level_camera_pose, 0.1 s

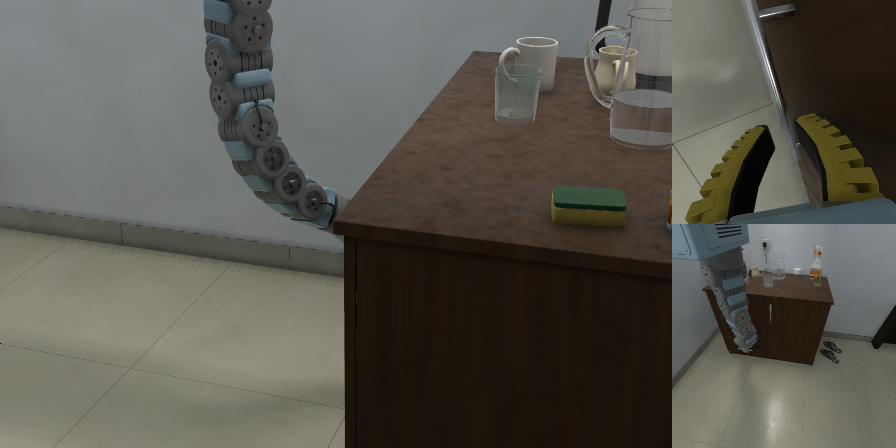R 186 1128 1868, 39 91 -13, 86 -41 -29, 25. Base. Camera 1233, 0 41 91, 100 1 0
R546782717539591487586459471025 B500500500

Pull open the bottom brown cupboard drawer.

R549787716539591487587459471024
